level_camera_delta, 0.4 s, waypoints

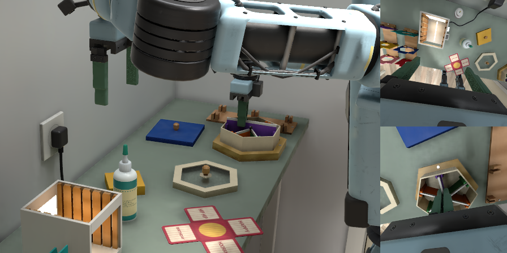R 162 592 1551, 1 100 0, 34 0 94, 3. L -109 337 1023, 0 100 0, 33 0 94, 110. Base. Camera 661, 2 37 93, 100 -4 0

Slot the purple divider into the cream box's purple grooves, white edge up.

R500526500500500500497 L500500500 B500500500
